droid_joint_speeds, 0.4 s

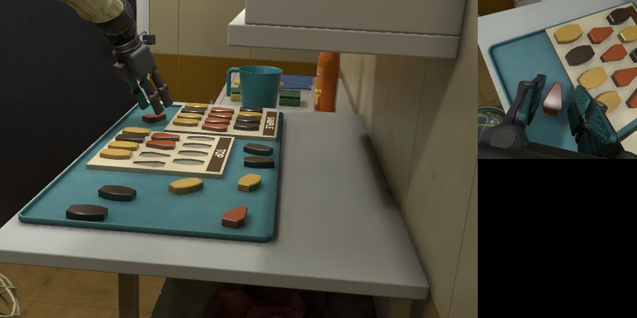R joints 132 18 63 118 103 39 37, 605 172 53, 26 40 -88, 84 -54 0, 47. Torso joints 470. Camera 1108 -1146 390, -20 93 -32, 97 23 5

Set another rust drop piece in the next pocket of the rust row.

[-0.03, -0.01, -0.04, 0.03, -0.08, -0.06, 0.04, 0.58, 0.000]
